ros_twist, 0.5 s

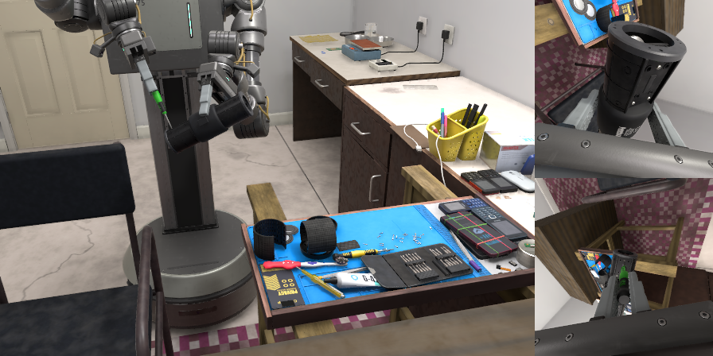R 498 -34 297, 47 29 -83, -86 -5 -50, 16. L 571 99 234, 72 -24 -65, 50 -46 73, 69. Camera 1620 47 611, -88 15 -46, 18 98 -3

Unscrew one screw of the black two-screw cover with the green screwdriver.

right_twist: {linear: {x: 0.003, y: 0.004, z: 0.002}, angular: {x: -0.97, y: -0.67, z: 1.74}}
right_gripper: {position: 0.000}
left_twist: {linear: {x: 0.000, y: 0.000, z: 0.000}, angular: {x: 0.00, y: 0.00, z: 0.00}}
left_gripper: {position: 0.050}
